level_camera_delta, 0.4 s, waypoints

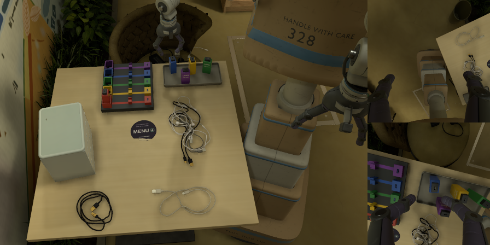R -46 993 1046, 0 100 0, 96 0 27, 48, tips 0 -33 146, 0 32 147. L 342 667 440, 0 100 0, -95 0 30, 126, tips 0 75 146, 0 -74 147. Base. Camera 1124, 1 82 57, 100 -1 0

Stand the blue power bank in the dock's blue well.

R513506511500500500501t500500500i500501500 L500500499500500500500 B500500500
